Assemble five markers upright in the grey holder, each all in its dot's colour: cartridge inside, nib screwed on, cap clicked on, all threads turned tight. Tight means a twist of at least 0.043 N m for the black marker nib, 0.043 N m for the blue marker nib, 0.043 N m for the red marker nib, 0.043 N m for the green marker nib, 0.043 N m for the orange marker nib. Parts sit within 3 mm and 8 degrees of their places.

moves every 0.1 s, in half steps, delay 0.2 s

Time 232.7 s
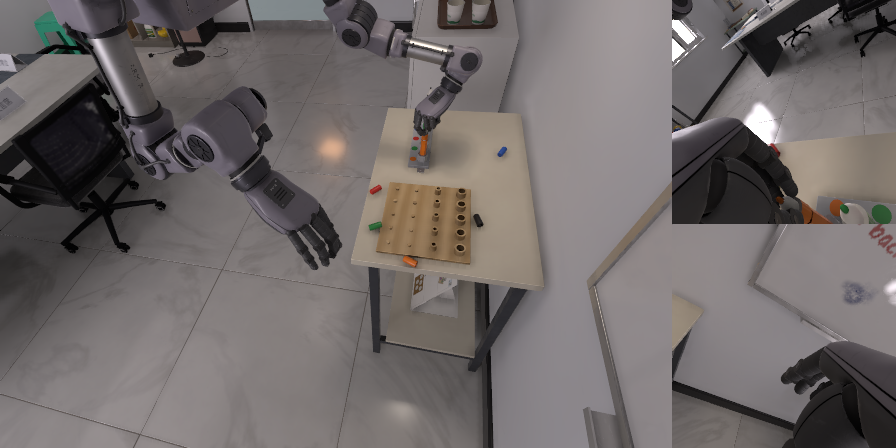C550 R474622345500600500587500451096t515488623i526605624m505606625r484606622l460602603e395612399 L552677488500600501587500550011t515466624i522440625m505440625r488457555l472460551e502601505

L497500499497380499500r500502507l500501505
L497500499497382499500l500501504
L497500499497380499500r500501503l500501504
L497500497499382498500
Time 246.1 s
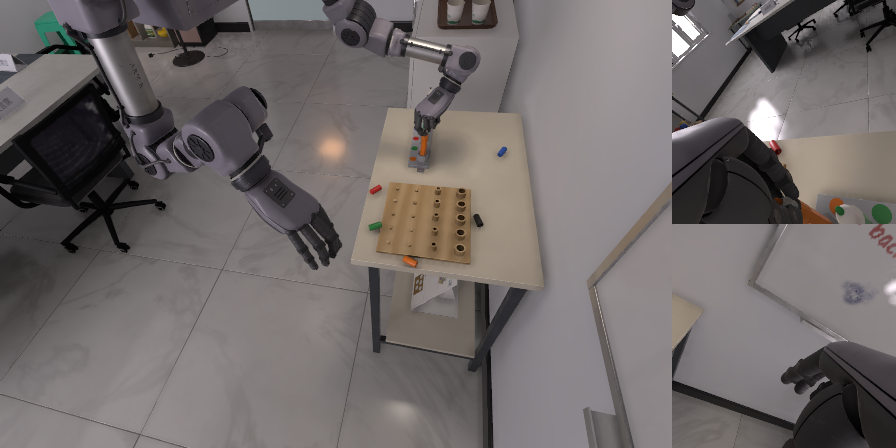C550 R474622345500600500587500451096t515488623i526605624m505606625r484606622l460602603e396612399 L552678488501600499595500531004t515463624i521444625m505444625r488457556l472460550e503601502

hold
Lt499488496i500505498
Lt498490497i500504499m500507497
hold
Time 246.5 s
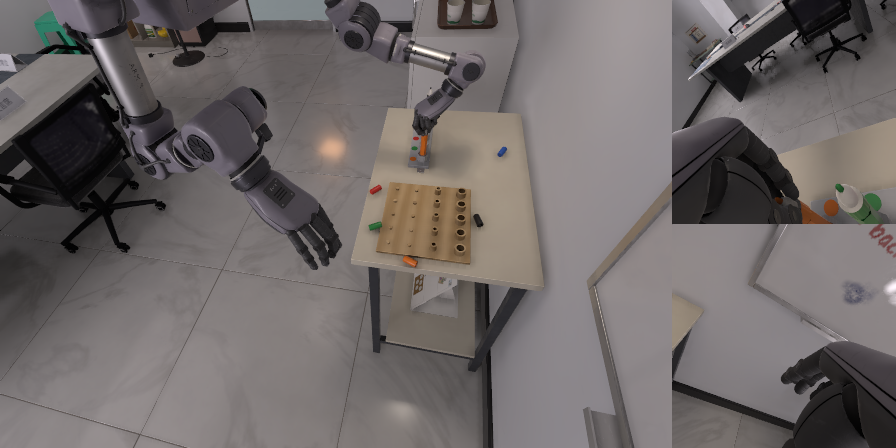C550 R473622345500600500587500451096t515488623i526605624m505606625r484606622l460602603e395612399 L552678489500600500598500519004t515463624i521444625m505443626r488457556l472460550e504601499

L500500500t499490497
Lt500494498i500502499m500504498
L500500500500498500500t500499500i500500499m500501500
L500500500500494500500t501500500i500499500m500499500
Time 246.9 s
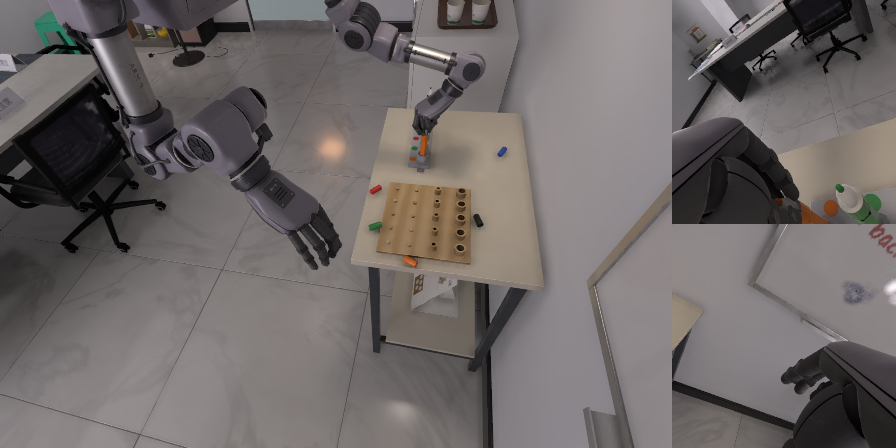C550 R473622345500600500587500451096t515488623i526605624m505606625r484606622l460602603e395612399 L552678488500600500598500519005t514464625i521444625m505443626r488457556l472460550e504601499

L500500500500492500500t500501500i500499500
L500500500500482500500i500499500m500499499
L500502500500462500500t500501500i500498500m500499500
L499502503500436500500t500504499i500495500m500496500
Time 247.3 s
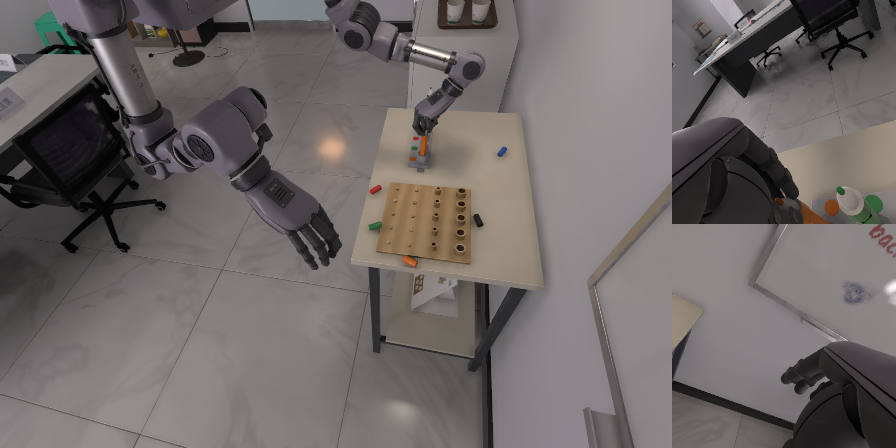C550 R473622345500600500587500451096t515488623i526605624m505606625r484606622l460602603e395612399 L552678488500600500597500524008t515465625i521442625m505442626r488457556l472460550e504601500

L497502503500408500500t500506499i501493500m500493500r500502504l500501504
L496502501500390500500i500495500m500492500r500501505l501502505
L496500501500382500500t500502500i500498500r500501505l501502507
L496500500497380499500m500499500r500501506
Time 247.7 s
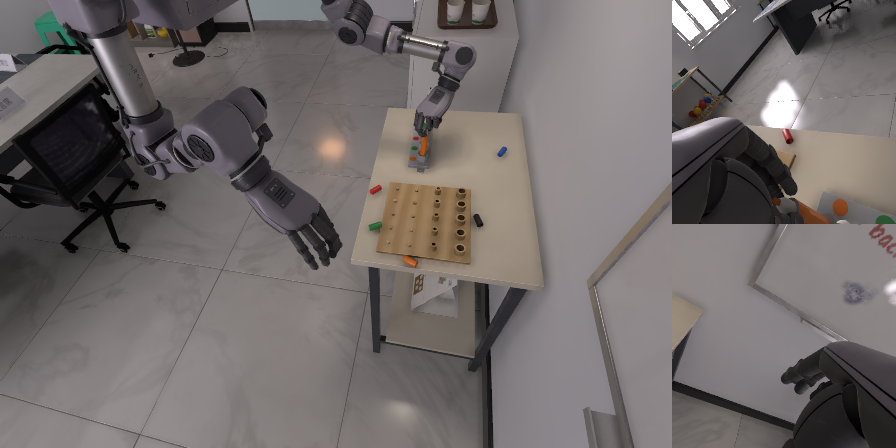C550 R474622345500600500587500451096t515488623i526605624m505606625r484606622l460602603e395612399 L552678489500600501572499569017t515469624i522437625m505437625r488458557l472461552e500602511

L496500500497382499500m500502500l500500504
L497500497497382499500r500501504l500500502
L499500496499380498500r500501502
L497500497499382496500m500501500
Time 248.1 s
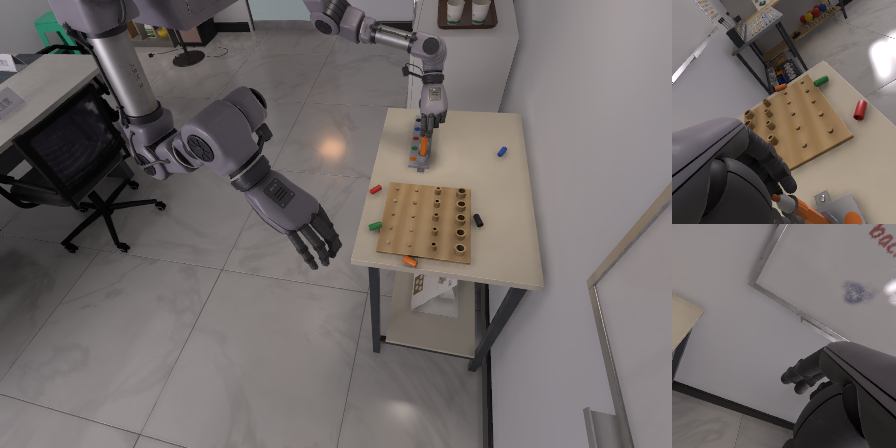C550 R473622345500600500587500451096t515488623i526605624m505606625r484606622l460602603e395612399 L551678489499600502485498599020t515470624i522436625m505435625r489459564l473462559e478602534

L499498496499386496500
L499498496499390496500r500500501
L500500496501390497500
L500500496501390497500
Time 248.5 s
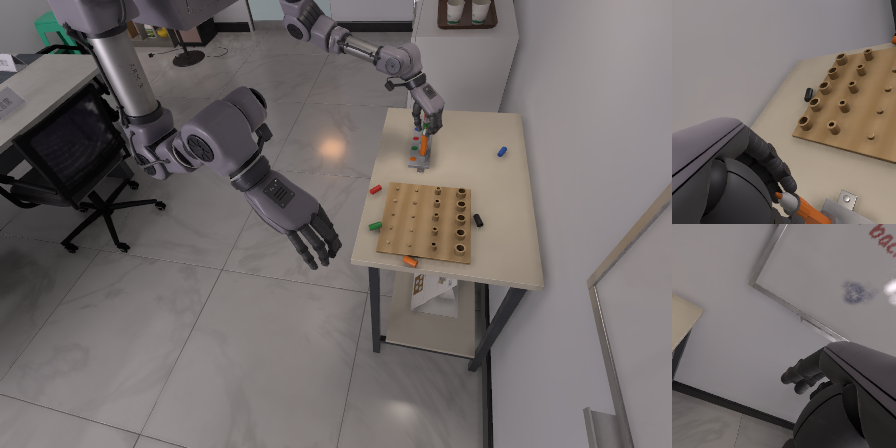C550 R473622345500600500587500451096t515488623i526605624m505606625r484606622l460602603e395612399 L551678488498600500424499565019t515470624i522436625m505436625r489460566l473462559e463605532

L502500495504388499500
L503500497504386499500
L503500497504382499500
L503498497504382499500
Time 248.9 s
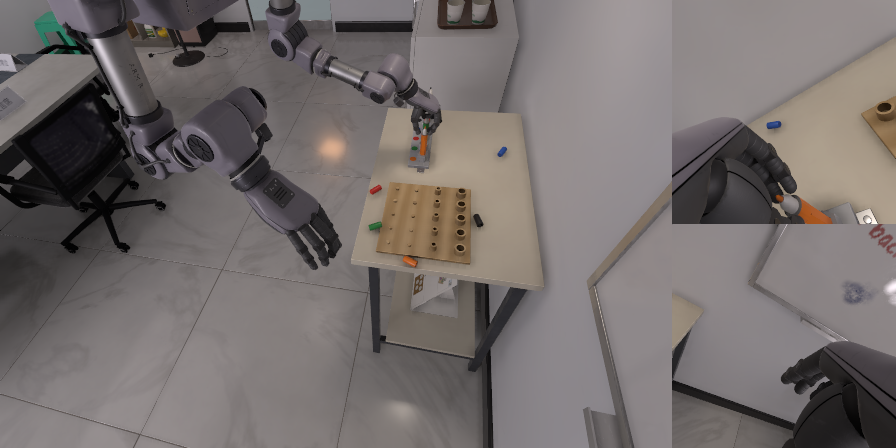C550 R473622345500600500587500451096t515488623i526605624m505606625r484606622l460602603e396612399 L551678488498600499400498490019t515470624i522436625m505436625r489460566l473462559e453610515

L504498499504380499500
L504498499504382499500
L502498499502382499500
L502498499503384501500
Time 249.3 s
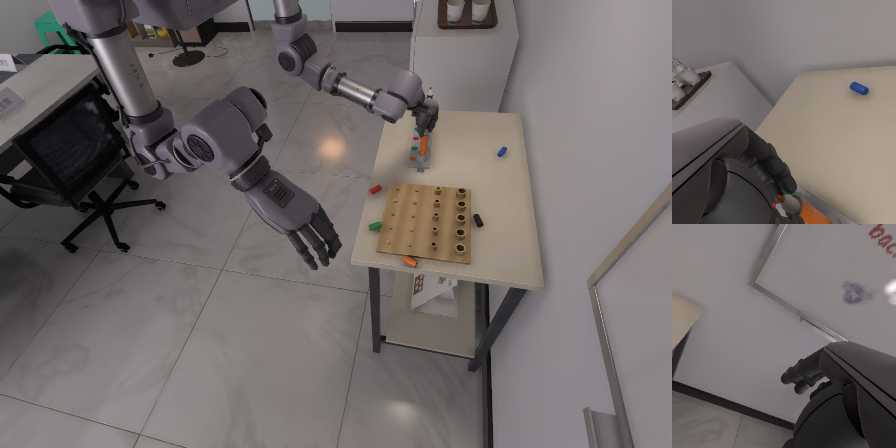C550 R473622345500600500587500451096t515488623i526605624m505606625r484606622l460602603e396612399 L551678488500600499442499419019t515470624i522436625m505436625r489460566l473462559e459613497

L503498501503382503500
L503498503503382503500
L503496503501398502500
L501496502501418502500
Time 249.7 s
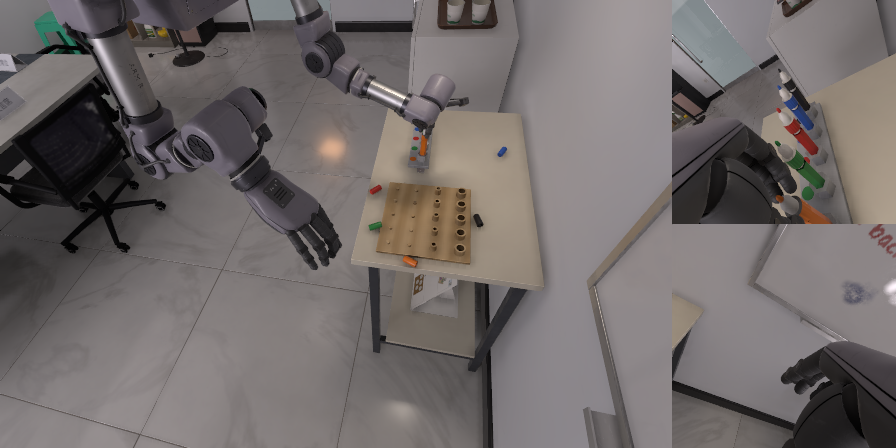C550 R474622345500600500587500451096t515488623i526605624m505606625r484606622l460602603e395612399 L552678488501600500533500406019t515470624i522436625m505436625r489460566l473462559e485608485

L498498501501448502500
hold
hold
L498500501501500502500
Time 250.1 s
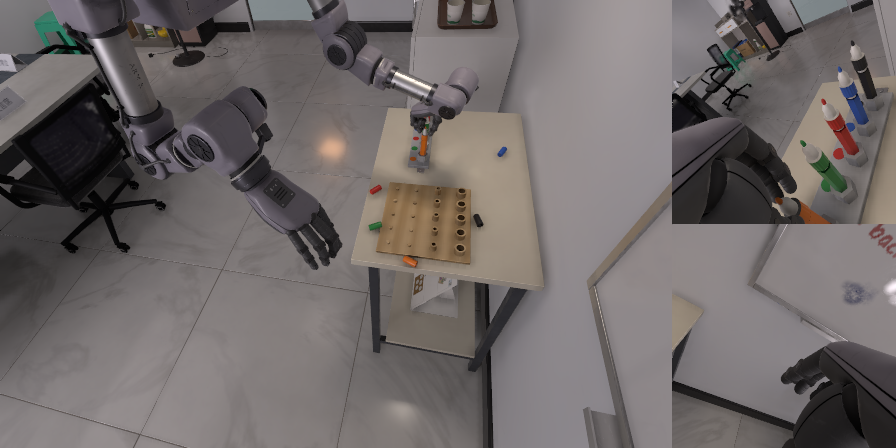C550 R474622345500600500587500451096t515488623i526605624m505606625r484606622l460602603e395612399 L552678488501600500567500426019t515470624i522436625m505436625r489460566l473462559e494605485

hold
hold
L500500500500502500500t500499500m500502500
L500500500500504500500t500495500i500504500m500505500
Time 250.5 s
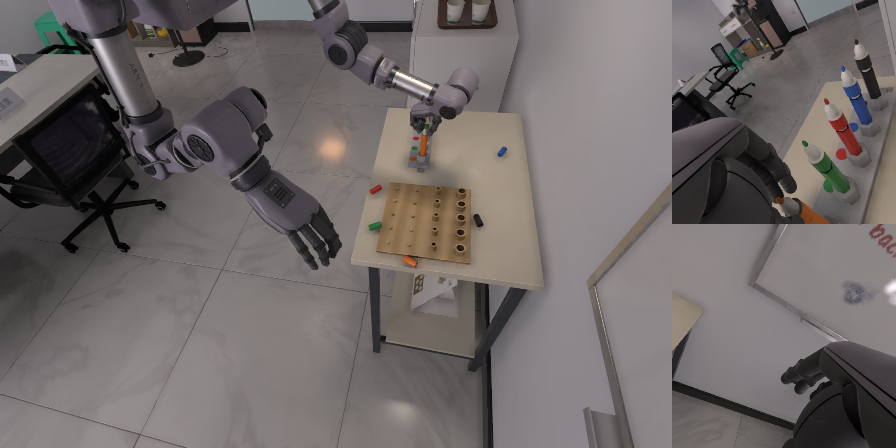C550 R473622345500600500587500451096t515488623i526605624m505606625r484606622l460602603e395612399 L552678488500600501567501426019t515470624i522436625m505436625r489460566l473462559e494605485

L499500498500506500500m500505500
L499500498500506500500t500495500i500504500m500505500
L500500500498508501500t500496500i500504500m500505500
L500500500500512500500t500496500i500504500m500505500
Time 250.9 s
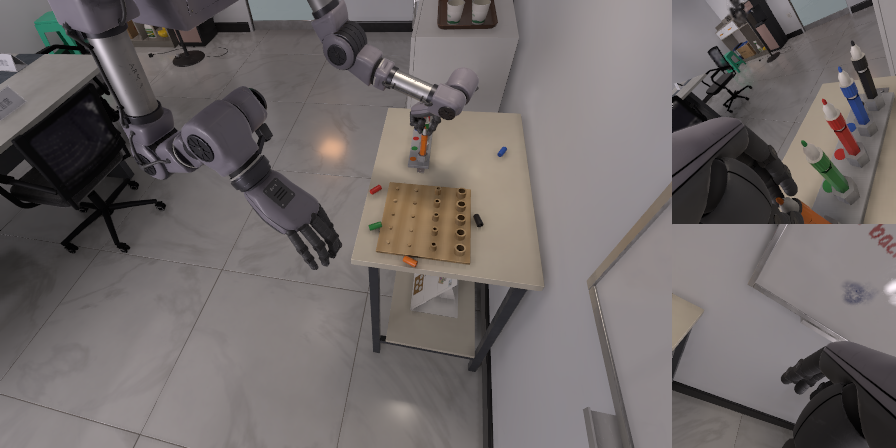C550 R473622345500600500587500451096t515488623i526605624m505606625r484606622l460602603e395612399 L552678488500600501565501424011t515466624i522439625m505441625r489460566l473462559e494605484

L500500500500530500500t500501500i500505500m500501500
L499502498500554500500t500498499i500501500m500502499
L497502499500582500500t501491497i500503499m500504498r500500499l500500499
L497502499499604498500t502483495i500505498m500507497r500500497l500500497
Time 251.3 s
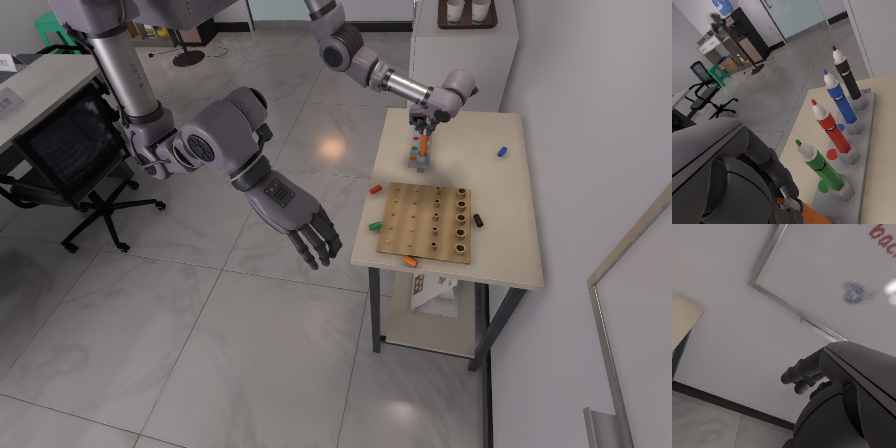C550 R474622345500600500587500451096t515488623i526605624m505606625r484606622l460602603e396612399 L552678488499600500546500411008t515466625i521443626m505444626r489460566l473462559e489607484

L497502499499614498500t502480493i499508497m500509496
L497502499500616500500t501482494r500500497
L498502501500618500500i499510496r500500497l500500498
L498502501499618498500l500500498
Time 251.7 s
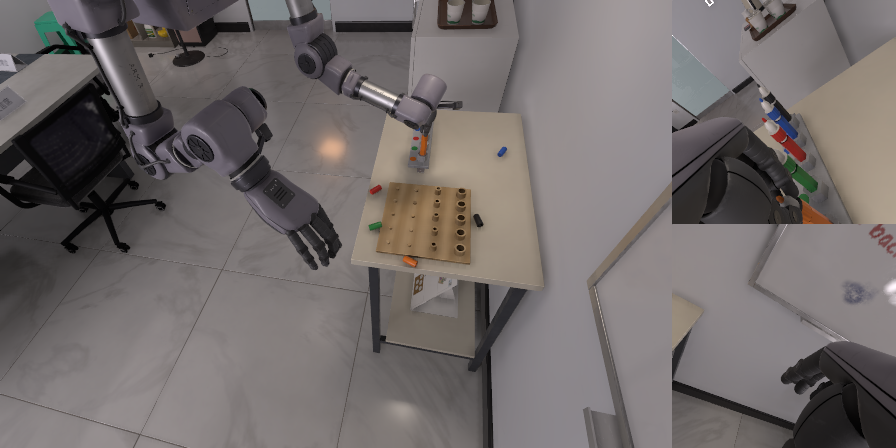C550 R473622345500600500587500451096t515488623i526605624m505606625r484606622l460602603e396612399 L552678487499600500469500405004t515463624i521442626m505445625r489460563l473462556e469612490

L496502501497620499500r500500497l500500498
L496502501497618499500r500500497l500499498
L498502501497616499500
L496502501497616499500r500499497l500499498
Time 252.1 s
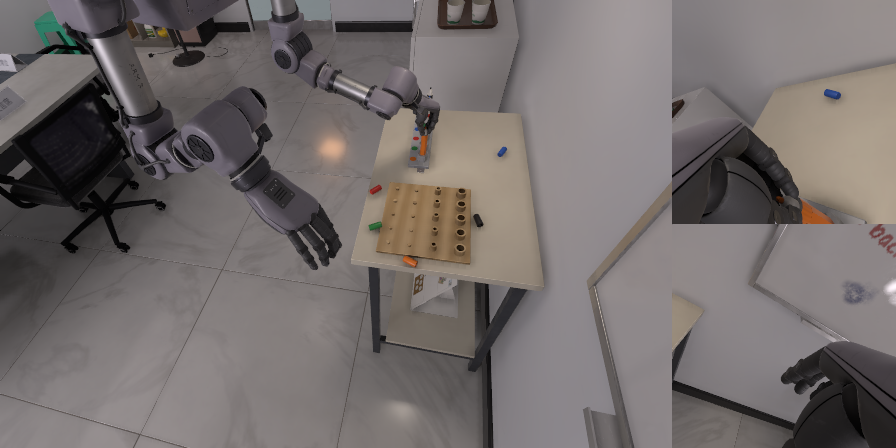C550 R473622345500600500587500451096t515488623i526605624m505606625r484606622l460602603e395612399 L551678487499600501413499451004t515463624i521442625m505445625r489460560l473462554e456612501

L497502503497614499500
L499502503497610499500
L499502503496608501500r500499499l500499499
L499502503497608503500
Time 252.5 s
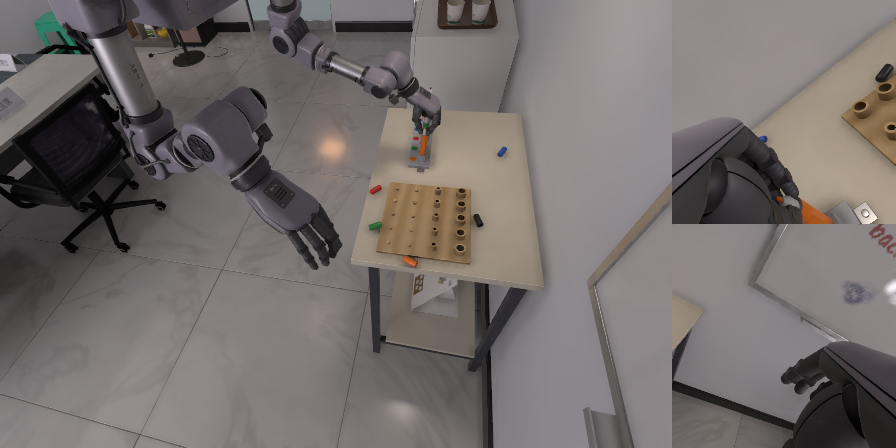C550 R473622345500600500587500451096t515488623i526605624m505606625r484606622l460602603e395612399 L551678488500600501408500540004t515463624i521442625m505445625r488459557l473461552e455608524

L499502503499610503500
L499502503499614503500
L499502503497618503500
L501500502497618503500
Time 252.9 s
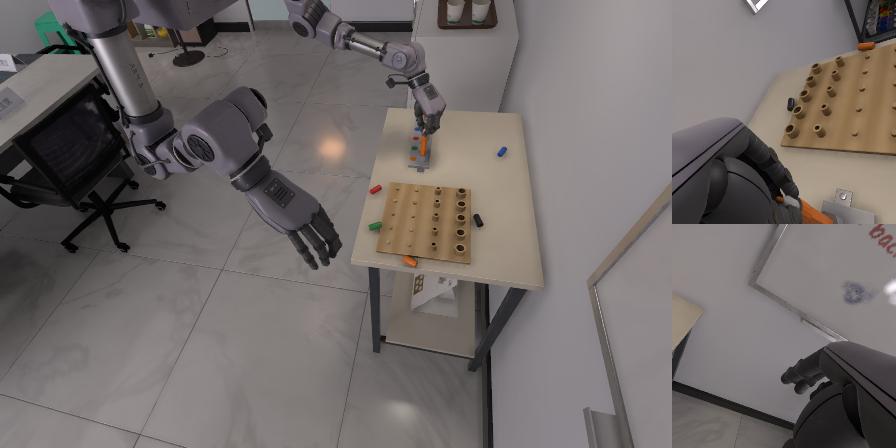C550 R474622345500600500587500451096t515488623i526605624m505606625r484606622l460602603e395612399 L551678488501600502464498593004t515463624i521442625m505445625r488458556l472460551e472603535

L501500502497620503500
L500500500500618504500
L500500500500618504500
L500500500501620504500
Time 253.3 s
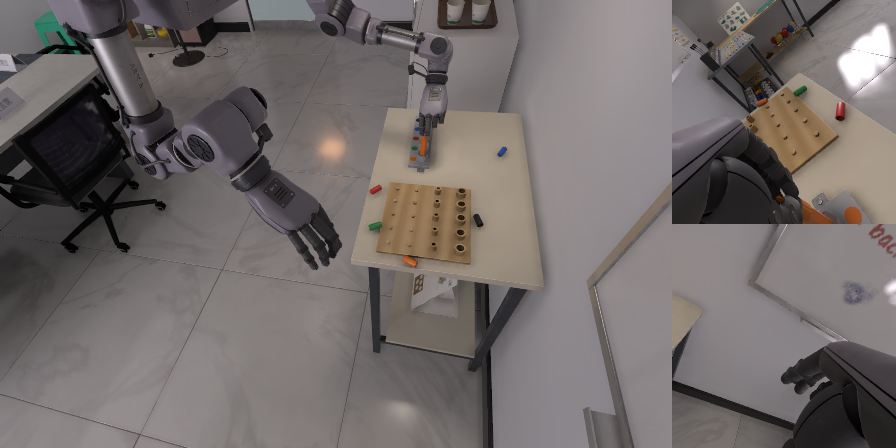C550 R474622345500600500587500451096t515488623i526605624m505606625r484606622l460602603e396612399 L551678489502600500537499593004t516462624i521442625m505445625r488458556l472460551e487602528

L500500500501610504500t497484494i499511496r500499499l500499499
L498498501501590504500
L498498501501562504500t494485494i499512496m500505498
L499498503503530501500
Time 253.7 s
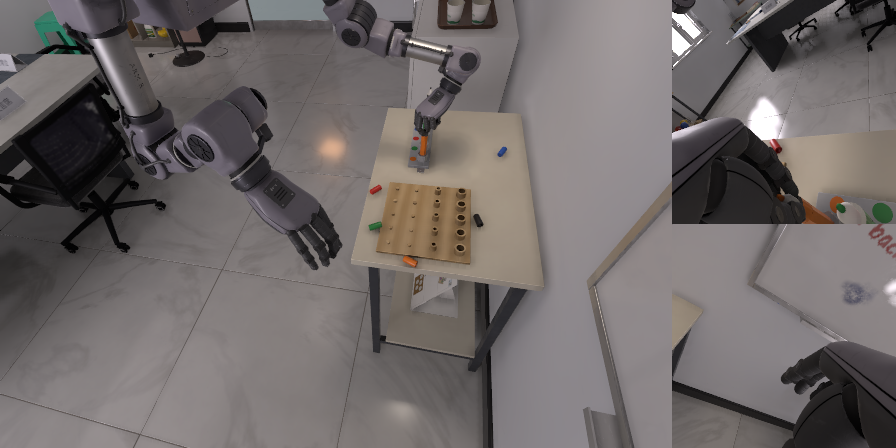C550 R474622345500600499587500451096t515488623i526605624m505606625r484606622l460602603e396612399 L552678488500600499595500532002t519461624i522441626m505448624r488457556l472460551e503601502

Lt494485494m500502499
L497498503
hold
Lt494486494
